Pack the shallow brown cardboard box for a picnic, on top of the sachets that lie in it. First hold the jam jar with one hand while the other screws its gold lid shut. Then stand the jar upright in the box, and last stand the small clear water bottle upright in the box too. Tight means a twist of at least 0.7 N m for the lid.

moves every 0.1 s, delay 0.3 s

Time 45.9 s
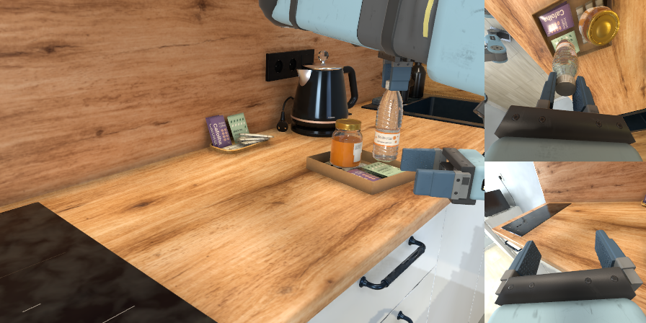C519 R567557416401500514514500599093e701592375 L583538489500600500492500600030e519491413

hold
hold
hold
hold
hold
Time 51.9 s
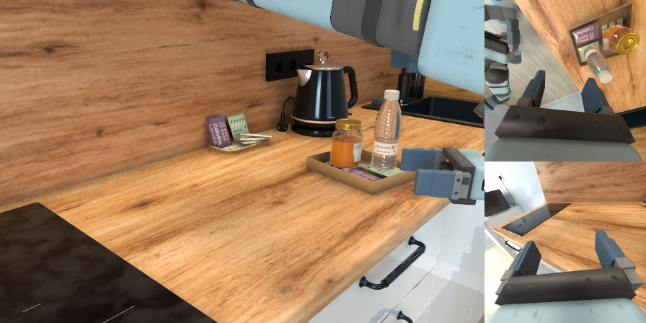C519 R567557415401500514514500599093e701592375 L580524462500600500492500600064e500483401

hold
hold
hold
hold
hold
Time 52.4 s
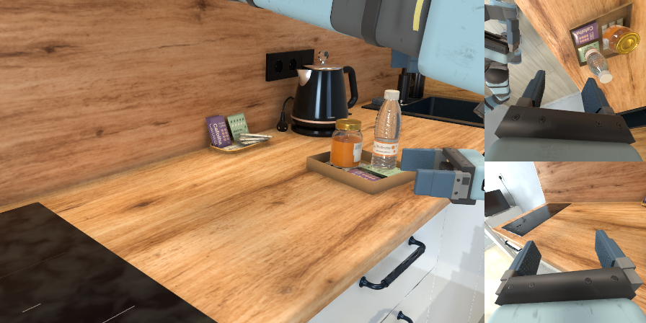C519 R567557415401500514514500599093e701592375 L580524462500600500492500600064e500483401

hold
hold
hold
hold
hold
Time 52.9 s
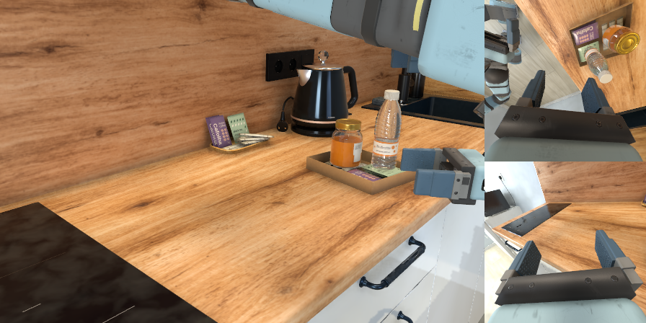C519 R567557415401500514514500599093e701592375 L580524462500600500492500600064e500483401

done
